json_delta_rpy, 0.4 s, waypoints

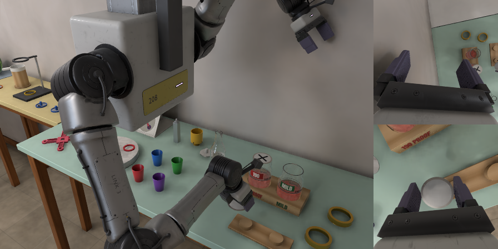R 305 75 82, 14 45 -88, 95 -30 0, 65. L 381 469 509, 67 2 -75, -26 -93 -26, 94. Base. Camera 556 -615 749, -48 73 -48, 84 55 -1

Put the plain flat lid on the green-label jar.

{"right": {"position": {"x": -64.9, "y": 69.6, "z": 73.0}, "rotation": {"roll": -0.1, "pitch": 0.1, "yaw": 0.0}, "grip": 0.66}, "left": {"position": {"x": -0.3, "y": 0.1, "z": 0.0}}, "base": {"forward": -0.1, "left": 0.0, "turn_left": 0.0}}
